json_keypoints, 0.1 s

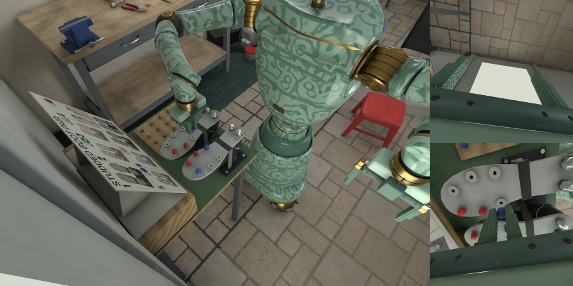R 517 -107 184, 0 0 -100, -100 -5 0, 14. L 407 412 307, 0 0 -100, 0 100 0, 110. Base. Camera 804 332 830, -38 -43 -82, -73 69 -2
{"right": {"points": [517.1, -106.7, 304.4, 534.0, -106.2, 184.4, 499.7, -107.9, 184.4]}, "left": {"points": [406.8, 411.8, 426.9, 406.7, 476.9, 307.0, 406.8, 346.9, 306.8]}, "base": [0.0, 0.0, 0.000]}

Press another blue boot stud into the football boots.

{"right": {"points": [516.8, -106.9, 303.6, 526.9, -106.5, 183.6, 506.8, -107.5, 183.7]}, "left": {"points": [406.6, 411.8, 426.9, 406.6, 476.9, 306.9, 406.7, 346.9, 306.8]}}
